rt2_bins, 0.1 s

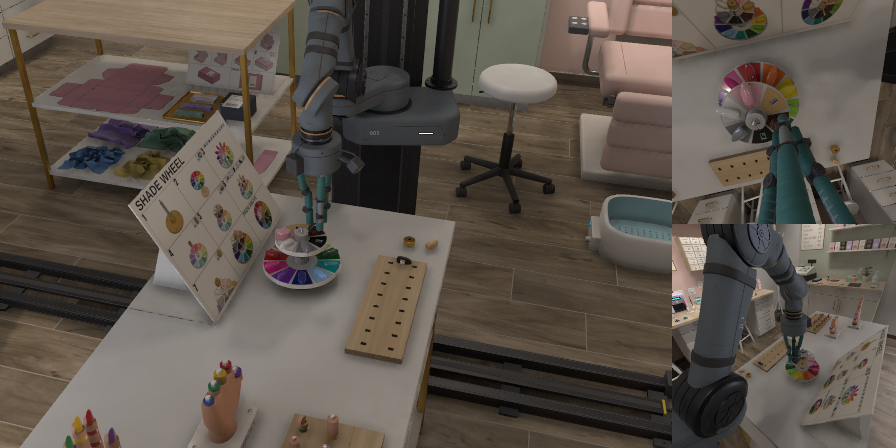R 509 -162 127, 0 1 -100, -96 -27 0, 19. Base. Camera 1769 -140 985, -82 1 -57, 1 100 1

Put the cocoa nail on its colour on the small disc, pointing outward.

0 127 128 128 128 128 128 255 128 128 128
